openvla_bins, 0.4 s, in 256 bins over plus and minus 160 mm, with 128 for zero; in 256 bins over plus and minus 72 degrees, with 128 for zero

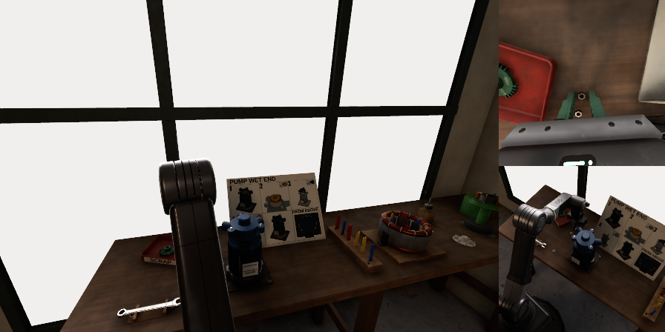R -182 343 824, 0 95 31, 97 -7 23, 27. Base. Camera 1350, 0 -95 -30

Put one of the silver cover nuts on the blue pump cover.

128 128 128 128 128 128 0 128 128 128
